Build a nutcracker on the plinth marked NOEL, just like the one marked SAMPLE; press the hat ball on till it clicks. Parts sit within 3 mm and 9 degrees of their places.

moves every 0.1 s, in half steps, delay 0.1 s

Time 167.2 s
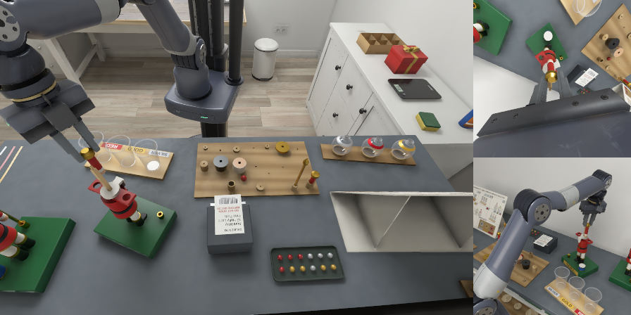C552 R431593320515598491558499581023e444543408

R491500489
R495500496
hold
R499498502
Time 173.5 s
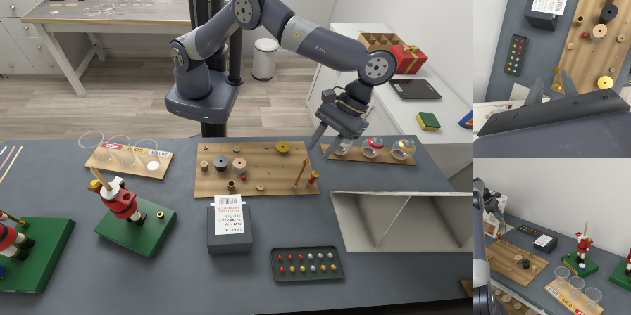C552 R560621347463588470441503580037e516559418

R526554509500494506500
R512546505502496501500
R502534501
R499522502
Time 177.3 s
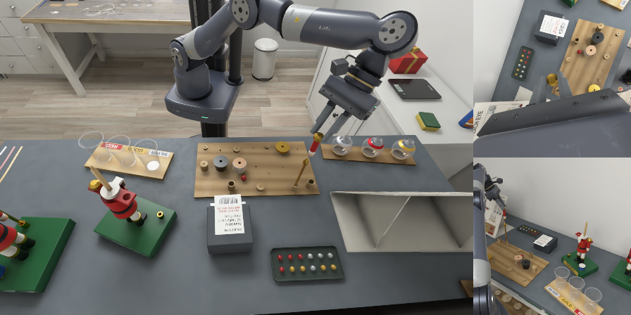C552 R551599343460587471439499579023e513557417

R395478469500506500500
R395480469500508500500
R392482469500508500500
R394484471500508500500
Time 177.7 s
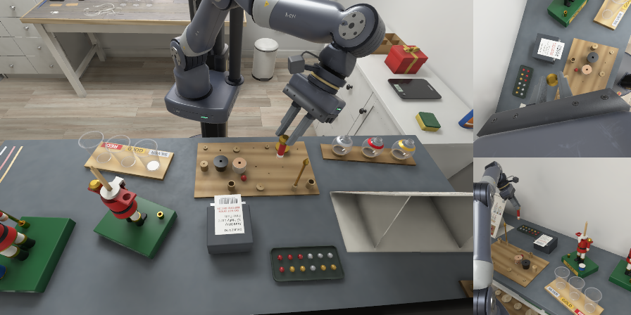C552 R525595335459587473444499583023e496544417

R395484469497506500500
R395484469499506502500
R395486469500508500500
R395486469500508500500
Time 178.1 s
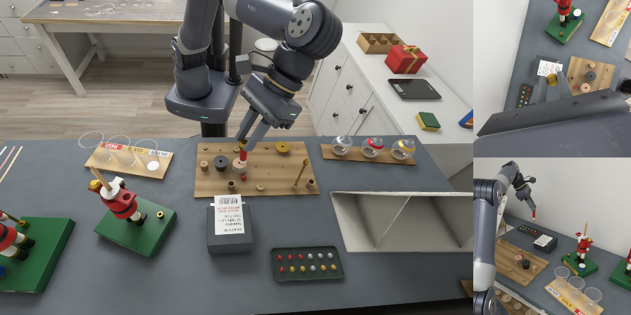C552 R505592329458587475447499585023e488541417

R394486471500506500500
R394486471500506500500
R395488469499506502500
R392488469499508502500
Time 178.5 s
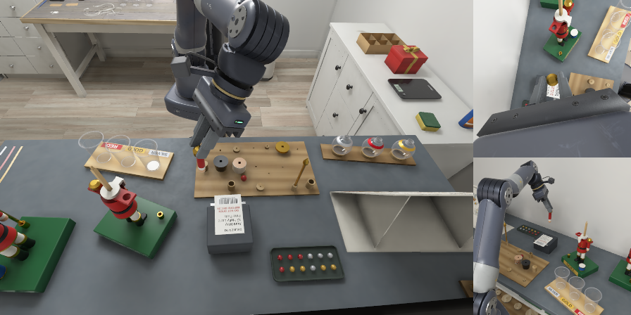C552 R479589321457587477452499588023e476539414

R397488470499508502500
R397490470500506500500
R401494471500506500500
R413496476499506502500
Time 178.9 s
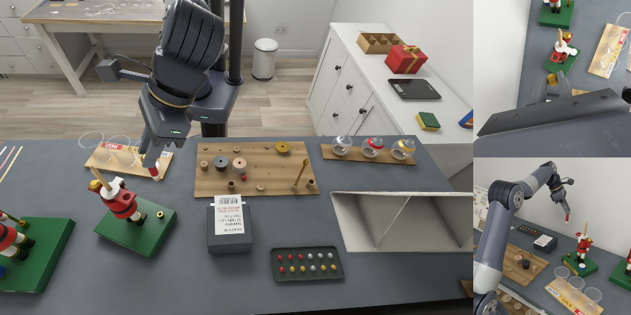C552 R459588315456587480456499590023e470540411

R433502483499504502500
R457512489
R475518495
R490518499500502500500
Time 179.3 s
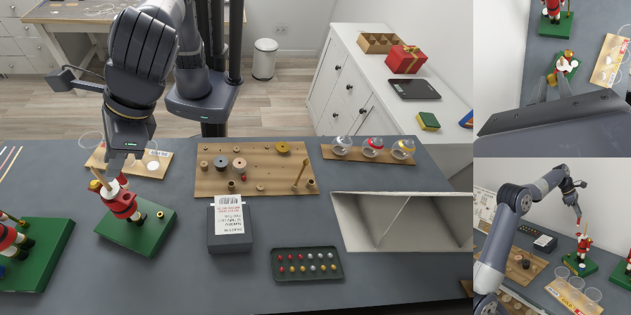C552 R447590311455587480459499591023e465543407

R497514503
R499508502
hold
hold
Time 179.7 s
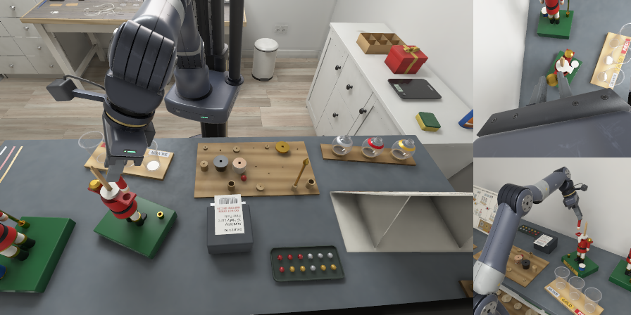C552 R446592310454587481460499591023e464543406

R499498504
hold
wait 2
R492508501
R487518500
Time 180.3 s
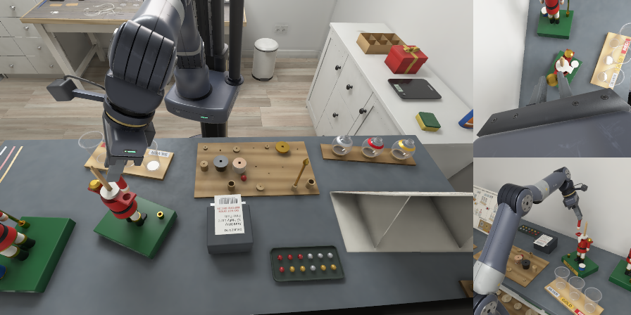C552 R446593310455587481460499591023e464543406

R489522501
R493522502
R497522503
R497524503
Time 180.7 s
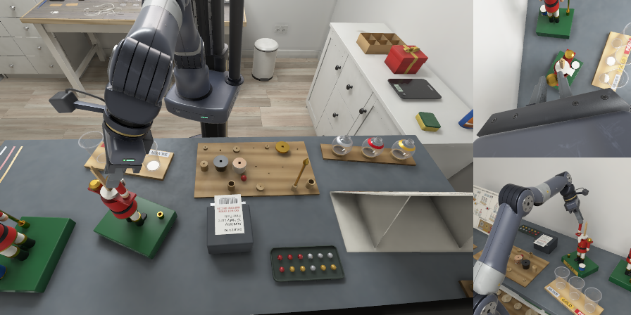C552 R444598310454587481460499591023e464543406

R499540502
R499552502
R499554504
R499548504
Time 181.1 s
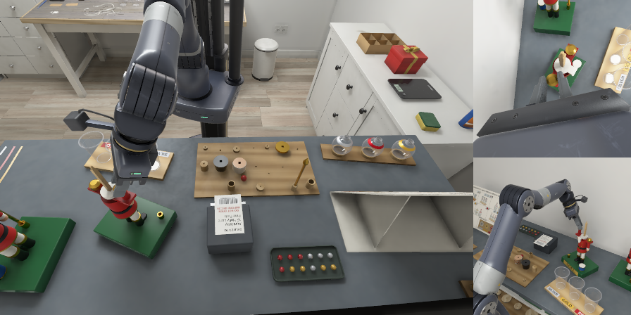C552 R444608310454587481460499592023e464544405

R500534503
R499520502
hold
hold
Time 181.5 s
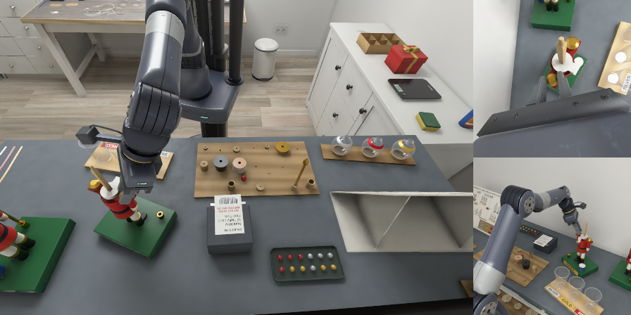C552 R444615310454587481460499592023e464545404

hold
R499500502500500500510
R500500503500500500509
hold
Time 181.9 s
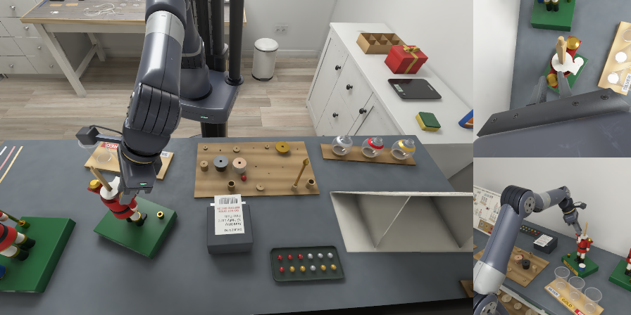C552 R444615310454587481460499592028e464545404

R497498503
R497496503
R499484502
R503470503
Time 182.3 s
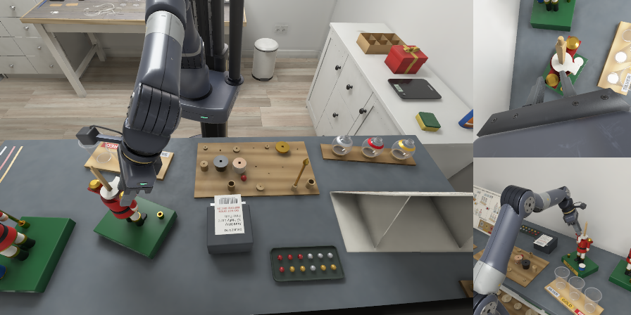C552 R444614310454587481460499592032e464545404

R522460511501498498500
R549456520505496494500
R578466529508494491500
R597482534509494489500
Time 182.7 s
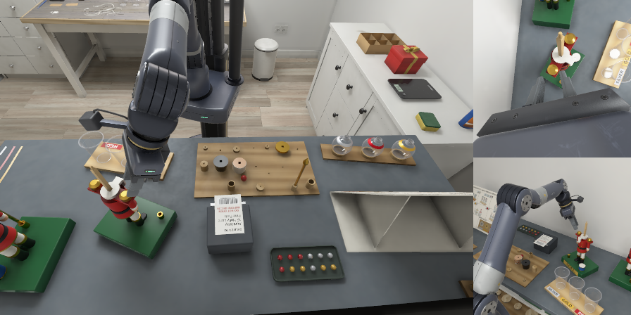C552 R454606313458589483457497590032e467542407

R605494536507494488500
R607498538509494486500
R604500538509492486500
R605502536509492486500
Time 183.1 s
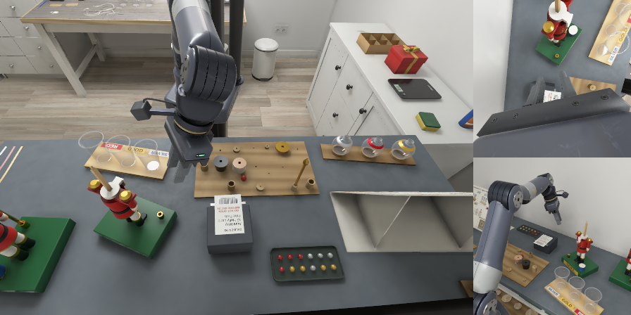C552 R475605320466593486453496588032e472541410

R605502536509494486500
R604504535509494486500
R605504536509492486500
R602504537506492487500
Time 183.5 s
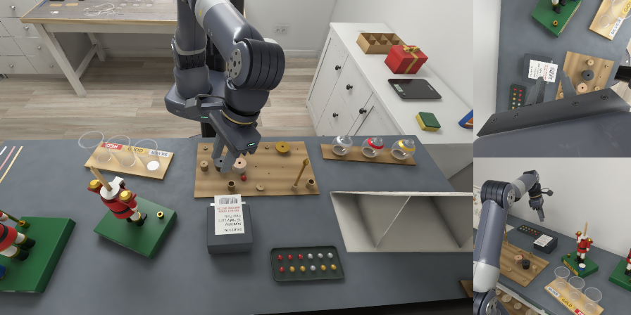C552 R499606328476597491447495585032e479542411

R605504536506492487500
R605504536507492485500
R605506536507494485500
R602506537507494485500
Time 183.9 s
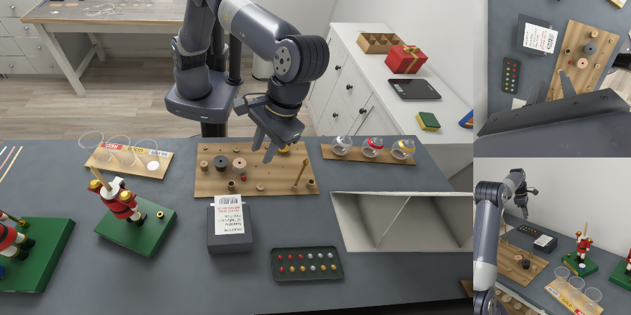C552 R525607336487599495442497581032e489544412

R605508536507492485500
R599512534506492487500
R589514531505494488500
R575518526505494491500
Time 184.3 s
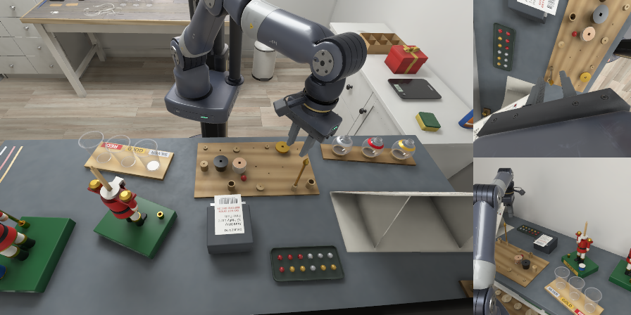C552 R547610344497600499437499578032e498549412

R547526516504496493500
R524530509
R505526504
R500520503
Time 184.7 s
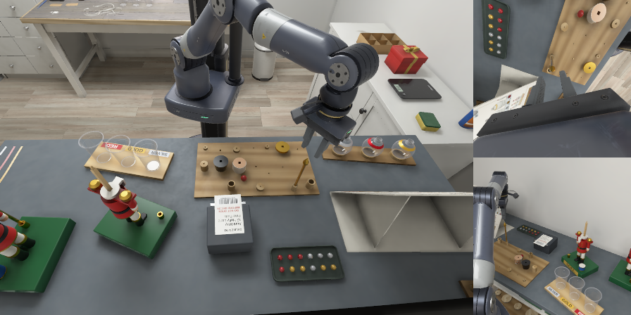C552 R554615346499600501436499577032e501552411

R496512502
R496504502
R499500502
hold
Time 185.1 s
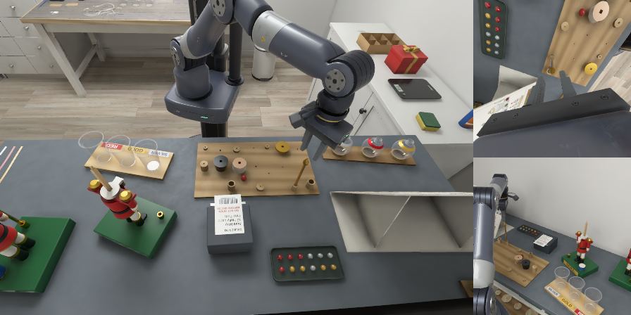C552 R554618346500600501436499577032e501552411

R499498502
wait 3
R499508502500500500496
R499518502
R497530503
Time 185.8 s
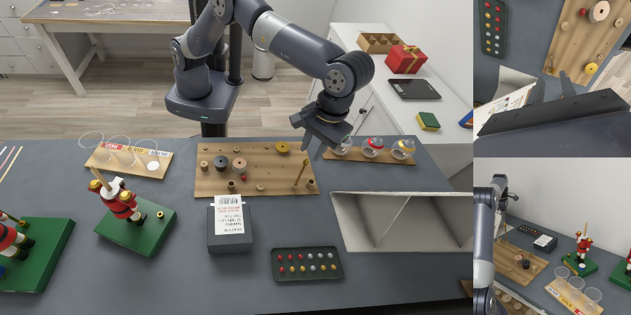C552 R554619346500600501436499577029e501552411

R497540503
R499540502
R499536502
R499526502
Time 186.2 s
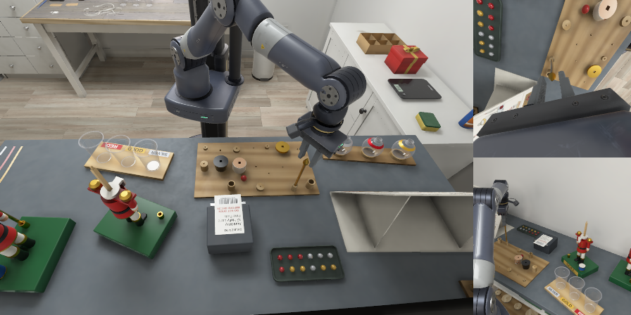C552 R554627346500600501436499577028e502553410

R499514502
R499504502
hold
hold
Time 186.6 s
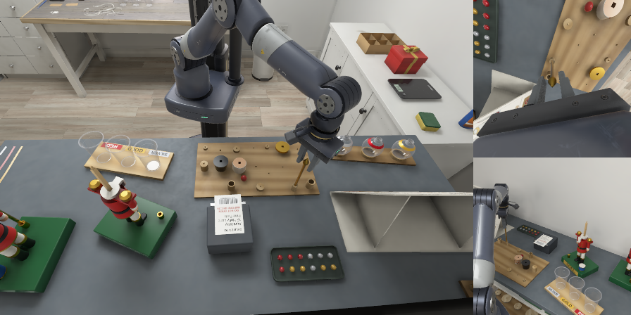C552 R554631346500600501436499577028e502554410

R496498502500500500472
hold
R499498502
hold
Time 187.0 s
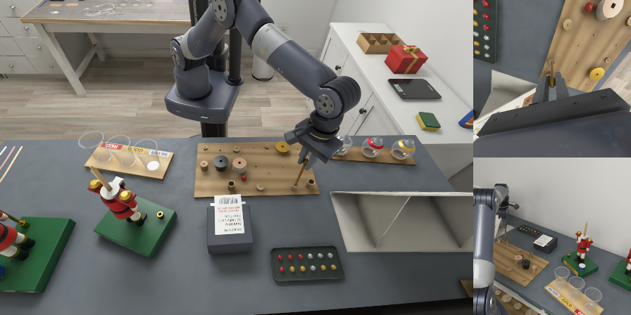C552 R554631346500600501436499577015e502554410

R499496502
R499486502
R499470502
R499444502
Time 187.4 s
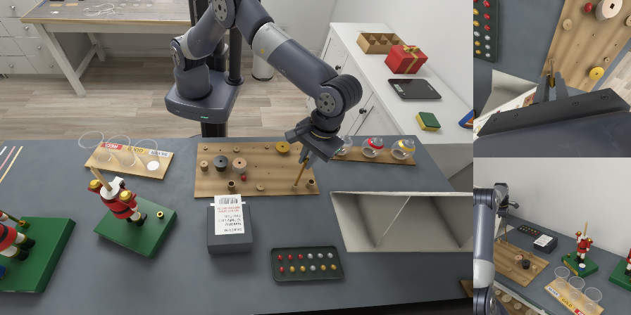C552 R554629346499600501436499577015e502554410

R492424501
R468420494
R439430485
R416450479
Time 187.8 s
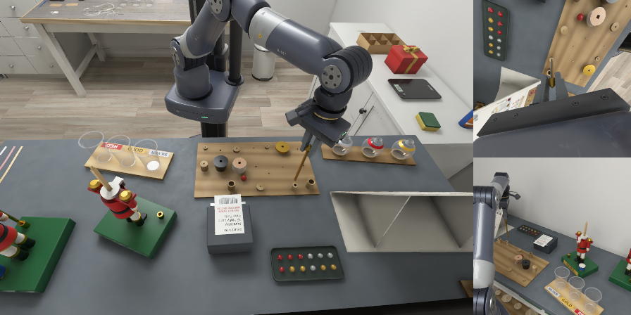C552 R550614344500600501436499577015e499551411

R404468474
R400480473
R398486472
R397490473
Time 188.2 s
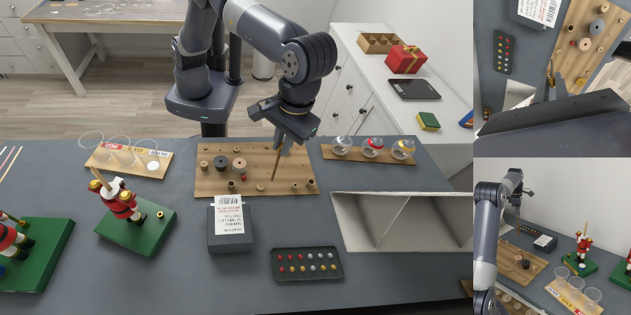C552 R529607339500600501436499577015e489545412

R397494473
R397496473500502500500
R395496472
R397500473
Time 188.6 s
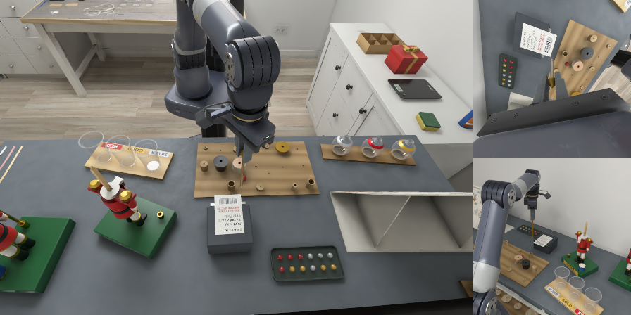C552 R507606332501600501436500577015e479541411

R397506473
R397508473
R397510473
R401514474
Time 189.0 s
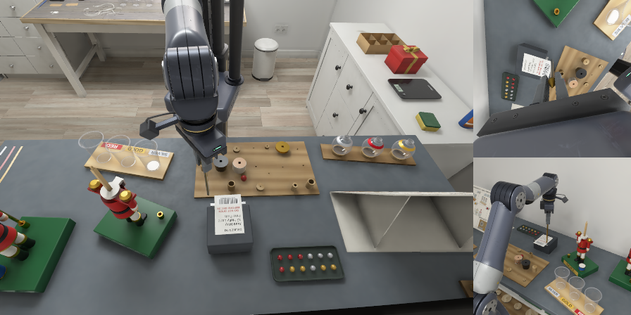C552 R484608326501600501436500577015e470542409

R404516474
R414514477499502502500
R426514482
R445510488
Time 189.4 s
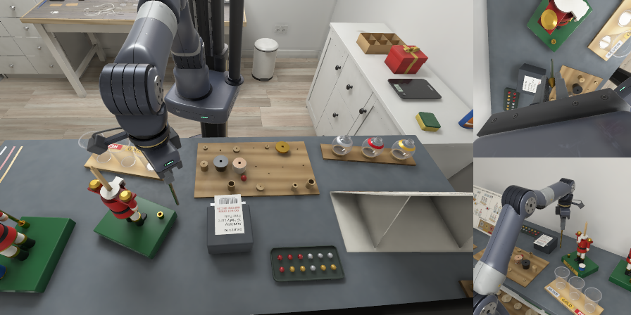C552 R465612320500600501437500578015e462544404

R458508491
R471504494
R481502497
R489500501
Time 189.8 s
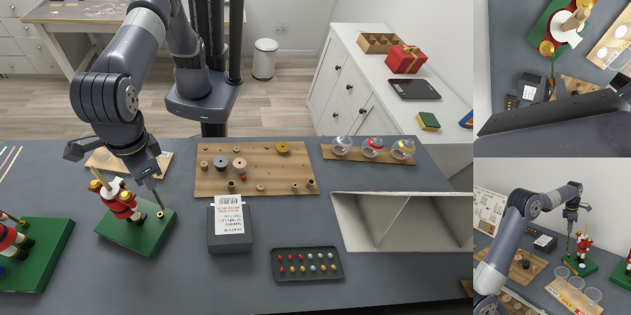C552 R457613317500600501437500578015e458546402

R493500502
hold
hold
hold
R492508501
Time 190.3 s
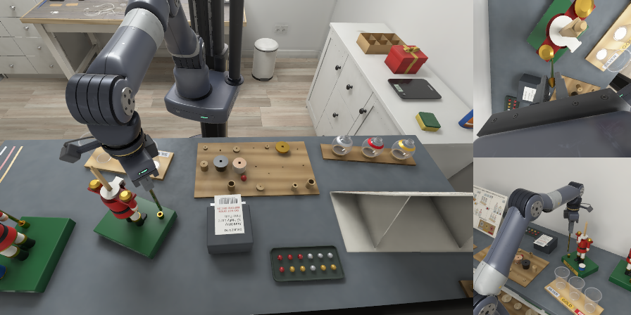C552 R455614317500600501437500578015e457547401

R487518500
R490522499
R494522500
R497524503
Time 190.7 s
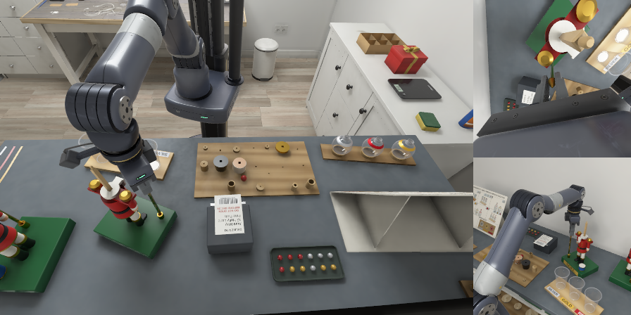C552 R454618317500600501437500578015e456548401

R500524503500500497500
R500522503
R499518502
hold
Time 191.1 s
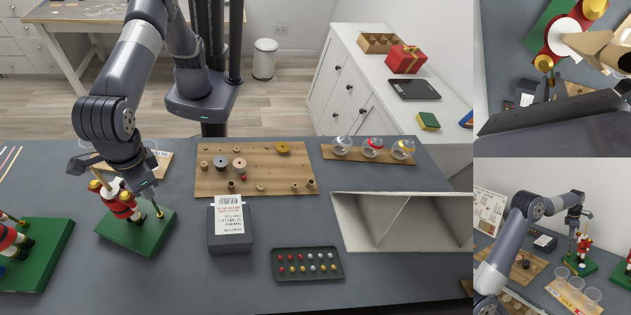C552 R454624317501600501437500578015e456549400

hold
R500500503498500499540
hold
R497500503500500500500
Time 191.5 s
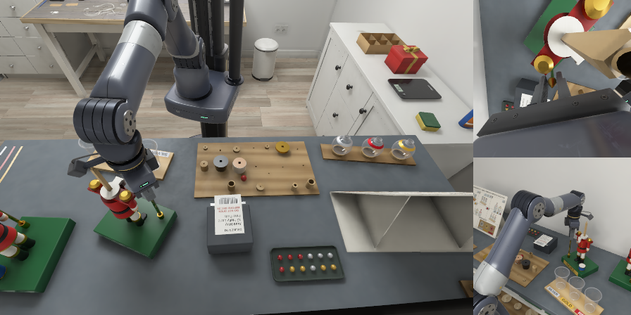C552 R454624317502600500437501578029e456548400

R497498503
hold
hold
R500496503
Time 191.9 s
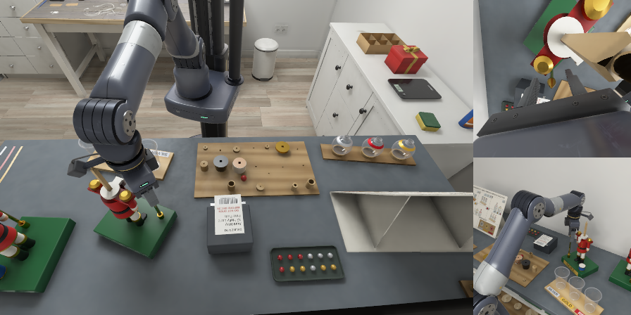C552 R454624317502600501437501578055e456549400

R500486503
R499476502
R499468502
R499466502
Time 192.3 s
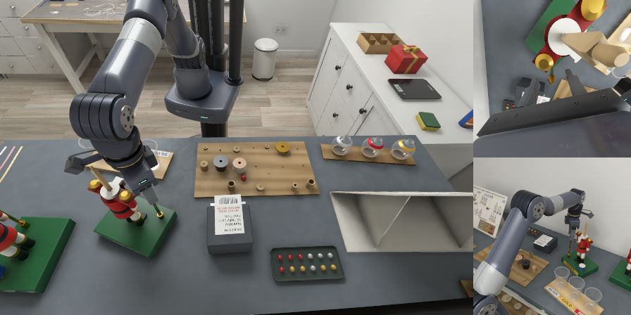C552 R454621317502600501437501578055e456548400

R499470504
R500480503
R499488502
R499492502
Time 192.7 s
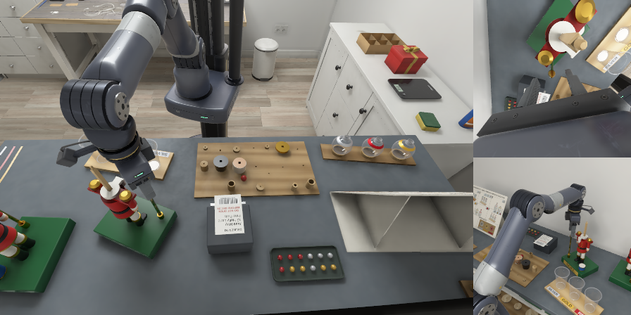C552 R454616317502600500437501578055e456547401

hold
hold
hold
R507504511499498502503
R519508521497498503500
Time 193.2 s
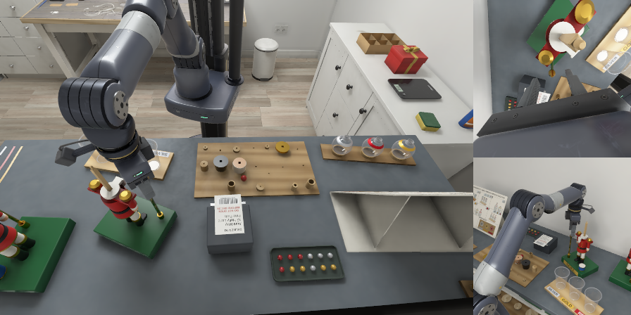C552 R454615317501600500437501578055e456548401

R538516535495498503500
R554524548492496506500
R565528560492496509500
R571530565491494511500
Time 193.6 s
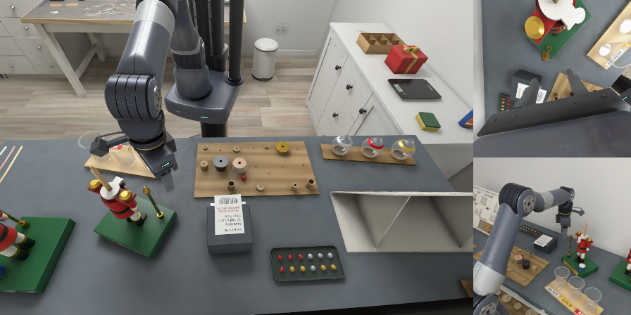C552 R463620325497600496435501576058e460541408

R572534566489494509500
R572534566489494509500
R572534566492494509500
R572534563492496509500
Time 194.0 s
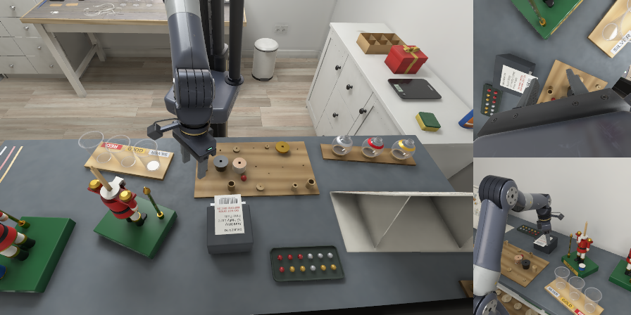C552 R480628339489599488432501573058e468534420

R572536563491496508500
R571536565489494509500
R568536562492494509500
R568538560492496509500
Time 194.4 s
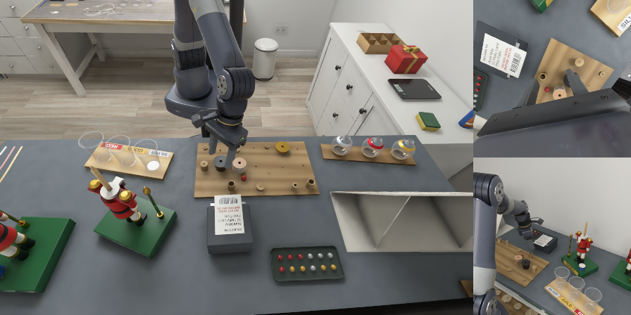C552 R496636353482596481429501570058e475532427

R557538553494496508500
R546536544495496506500
R529536527
R512534513499500502500
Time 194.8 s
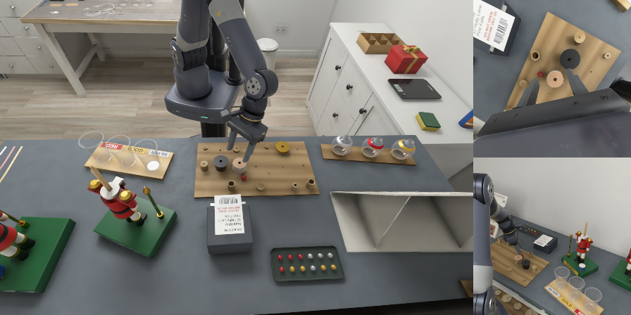C552 R508644363477594476427500569058e483533429

R502526504
R499520502
R497512500
R497506500
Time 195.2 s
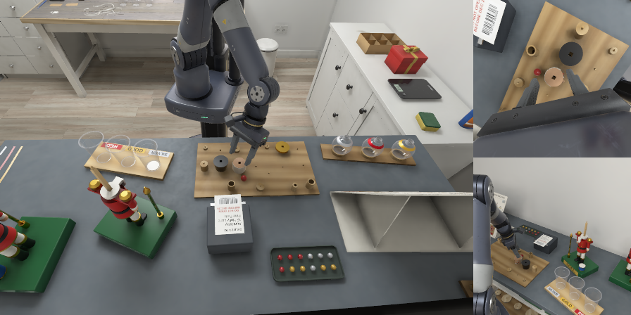C552 R508650364476594475427499569058e486535427

hold
hold
hold
R499510502500496500500
R499522502500494500500
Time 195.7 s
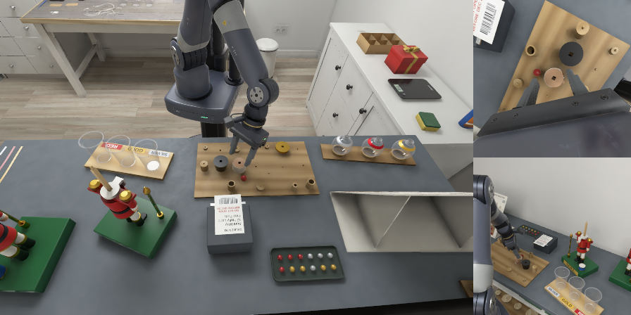C552 R508651364476594475427500568058e487535426

R499534502
R499540502
R499532502
R499518502
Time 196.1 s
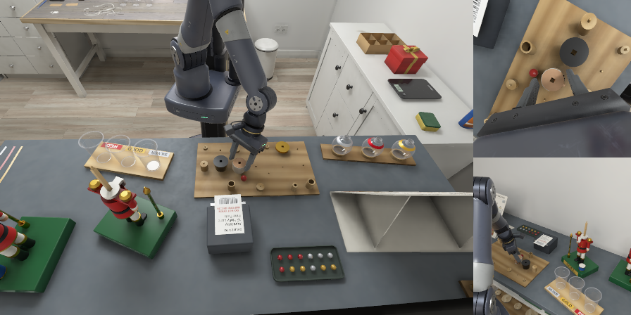C552 R508659364477594475426499567058e489538423

R499508502
hold
hold
hold
R497498500500500500460
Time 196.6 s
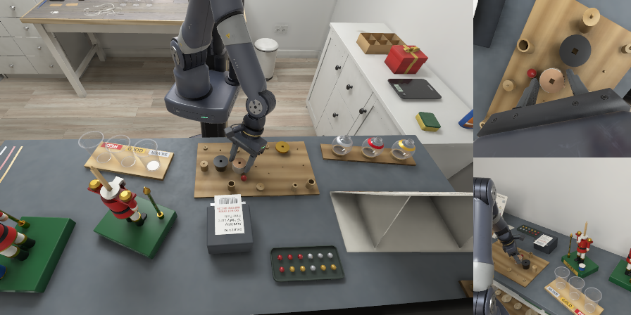C552 R508660364477594475426499567058e490539421

R497498500500500500460
R499498502500500500460
R499498502500500500460
R499500502500500500490
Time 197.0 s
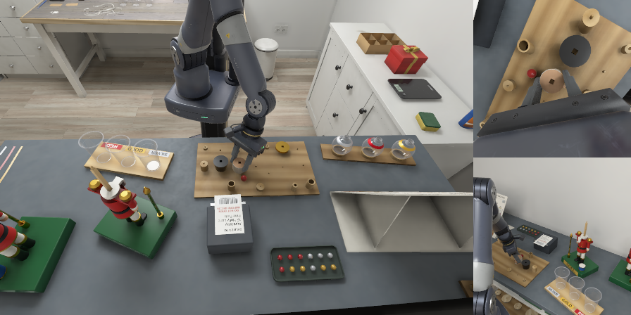C552 R508660364477594475426499567043e490539421

R499500502500500500490
R499492502500500500490
R499478502
R500454500
R499428502
